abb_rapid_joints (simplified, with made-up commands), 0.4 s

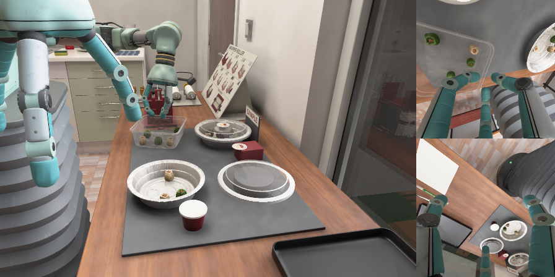R joints 123 79 -85 134 -116 145 94, 269 -359 314, 0 0 -100, 0 100 0, 142, tips 0 -82 147, 71 41 147, -71 41 147. L joints 76 50 -75 106 -115 110 -48, 434 208 126, -20 -27 -94, 40 -90 17, 25, tips 0 20 147, 18 -10 147, -18 -11 147. Torso joints 405. Base. Camera 331 -656 425, 27 87 -41, 96 -29 2
T_ROB_R: MoveAbsJ [123.0,79.0,-85.0,133.8,-115.6,144.9,93.7], v10, fine, tool0;
T_ROB_R: g_MoveTo 142.1;
T_ROB_R: Set_thumb [0.0,-81.8,146.7];
T_ROB_R: Set_index [70.7,40.8,146.7];
T_ROB_R: Set_middle [-70.7,40.8,146.7];
T_ROB_L: MoveAbsJ [75.9,49.9,-75.0,105.7,-114.7,109.8,-47.9], v10, fine, tool0;
T_ROB_L: g_MoveTo 25.2;
T_ROB_L: Set_thumb [0.0,20.2,146.7];
T_ROB_L: Set_index [18.0,-10.1,147.1];
T_ROB_L: Set_middle [-18.2,-10.5,146.6];
Set_torso [404.7];
Set_base [0.0,0.0,0.0];

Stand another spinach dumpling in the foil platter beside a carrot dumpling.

T_ROB_R: MoveAbsJ [123.0,78.9,-85.1,133.8,-115.7,144.9,93.7], v10, fine, tool0;
T_ROB_L: MoveAbsJ [71.7,53.8,-74.1,101.2,-111.2,106.5,-52.3], v100, fine, tool0;
T_ROB_L: g_MoveTo 25.4;
T_ROB_L: Set_thumb [0.0,20.3,146.8];
T_ROB_L: Set_index [18.2,-9.9,146.5];
T_ROB_L: Set_middle [-18.2,-10.7,146.5];
